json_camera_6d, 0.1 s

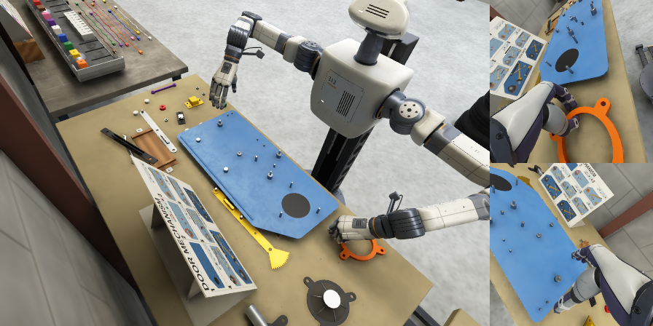R -68 -258 1069, -5 63 77, -44 68 -59, 96, tips 15 -12 123, 21 106 124, 4 106 125, -13 107 122, -28 104 102. L 316 238 882, -6 63 77, 93 32 -19, 18, tips 15 -32 123, 23 -65 124, 6 -65 124, -10 -40 63, -21 -39 57. Base. Camera 826, 6 -63 -77
{"right": {"position": [-0.068, -0.258, 1.069], "rotation": [0.898, 0.370, -0.238, -0.437, 0.682, -0.587], "gripper": 0.096, "thumb": [0.015, -0.012, 0.123], "index": [0.021, 0.106, 0.124], "middle": [0.004, 0.106, 0.125], "ring": [-0.013, 0.107, 0.122], "little": [-0.028, 0.104, 0.102]}, "left": {"position": [0.316, 0.238, 0.882], "rotation": [0.366, -0.704, 0.609, 0.928, 0.321, -0.188], "gripper": 0.018, "thumb": [0.015, -0.032, 0.123], "index": [0.023, -0.065, 0.124], "middle": [0.006, -0.065, 0.124], "ring": [-0.010, -0.040, 0.063], "little": [-0.021, -0.039, 0.057]}, "base": [0.000, 0.000, 0.000]}

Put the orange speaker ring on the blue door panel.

{"right": {"position": [-0.068, -0.258, 1.069], "rotation": [0.898, 0.370, -0.238, -0.437, 0.682, -0.587], "gripper": 0.096, "thumb": [0.015, -0.012, 0.123], "index": [0.021, 0.106, 0.124], "middle": [0.004, 0.106, 0.125], "ring": [-0.013, 0.107, 0.122], "little": [-0.028, 0.104, 0.102]}, "left": {"position": [0.317, 0.236, 0.882], "rotation": [0.366, -0.703, 0.609, 0.929, 0.320, -0.189], "gripper": 0.030, "thumb": [0.014, -0.023, 0.125], "index": [0.024, -0.071, 0.126], "middle": [0.006, -0.068, 0.126], "ring": [-0.010, -0.041, 0.065], "little": [-0.021, -0.039, 0.059]}, "base": [0.000, 0.000, 0.000]}
